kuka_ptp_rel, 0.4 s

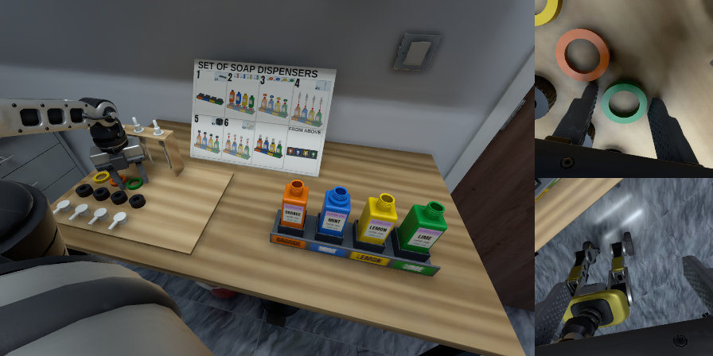R joints 149 47 -101 101 136 -113 60, 310 -211 444, 0 0 -100, 0 -100 0, 110. L joints 75 98 -100 77 -82 66 -140, 263 640 22, 0 0 -100, 89 -45 0, 50. Torso joints 479. Base. Head 37 42. Camera 107 50 469, 59 45 -67, 60 -80 0

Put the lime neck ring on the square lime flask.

L: PTP_REL {A1 -0.03, A2 -0.06, A3 -0.04, A4 -0.06, A5 0.07, A6 -0.02, A7 -0.01}
L: GRIP(29.0)
